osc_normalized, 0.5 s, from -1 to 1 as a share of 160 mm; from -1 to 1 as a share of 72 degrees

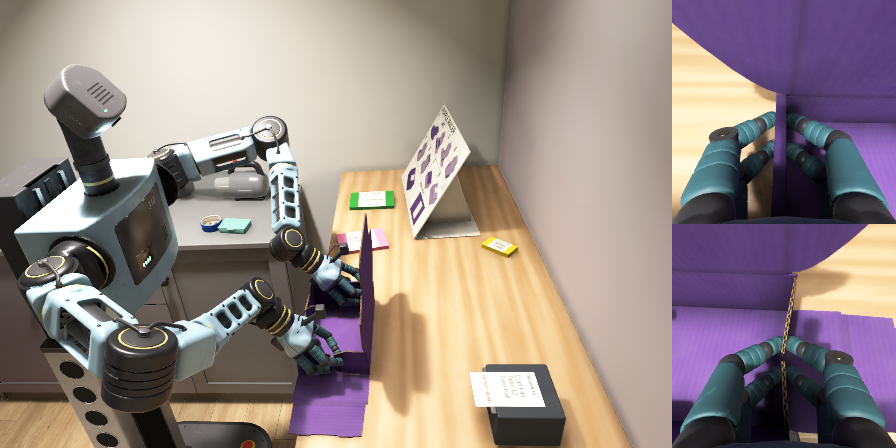R 496 -118 881, 62 3 -78, 4 -100 0, 0, tips 19 -5 130, 19 7 130, -19 6 130, -19 -6 130. L 546 96 884, 74 -1 -68, -2 -100 0, 4, tips 18 7 130, 19 -13 131, -19 -13 132, -19 8 129. Base. Camera 643 -847 1643, -13 85 -51, 99 9 -9

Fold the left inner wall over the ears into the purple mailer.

[0.000, 0.000, 0.000, 0.000, 0.000, 0.000, 1.00, 0.000, 0.000, 0.000, -0.006, 0.006, 0.006, 0.000, 0.000, 0.000, -0.006, -0.001, -0.005, 0.003, -0.003, 0.035, -0.002, 0.034, -0.003, 0.84, 0.001, 0.068, 0.021, 0.000, -0.115, 0.039, 0.000, -0.121, 0.045, 0.000, 0.068, 0.022, 0.000, 0.000, 0.000]
